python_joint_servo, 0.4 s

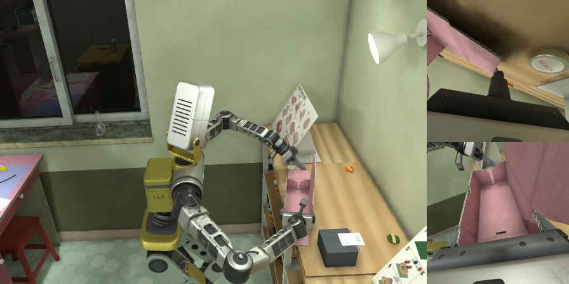R joints 71 57 -80 100 -43 37 -66, 490 -92 42, 21 90 -38, 97 -23 0, 107. L joints 89 59 -91 105 -114 44 -129, 577 209 54, 69 -32 -65, 20 95 -25, 0. Torso joints 316. Base. Camera 169 -1349 1121, -1 87 -50, 100 -2 -4
right.servo_j([1.243, 0.989, -1.396, 1.746, -0.757, 0.654, -1.147])
right.gripper.move(0.107)
left.servo_j([1.558, 1.036, -1.588, 1.838, -1.994, 0.760, -2.251])
left.gripper.move(0.000)
torso.move(0.316)
base.move(0.000, 0.000, 0.000)

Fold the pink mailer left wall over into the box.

right.servo_j([1.269, 0.983, -1.421, 1.746, -0.787, 0.656, -1.108])
right.gripper.move(0.106)
left.servo_j([1.582, 1.032, -1.536, 1.843, -1.876, 0.760, -2.233])
